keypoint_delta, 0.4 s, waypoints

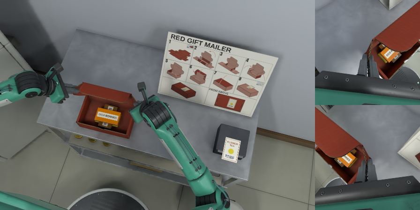R -69 1104 408, -35 81 47, 82 2 57, 3. L -314 1108 472, 53 81 25, 43 0 -90, 3. Base. Camera 1263, 1 94 35, 100 -1 0

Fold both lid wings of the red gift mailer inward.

R441500480567502538585502514 L542500455460501565432501553 B500500500
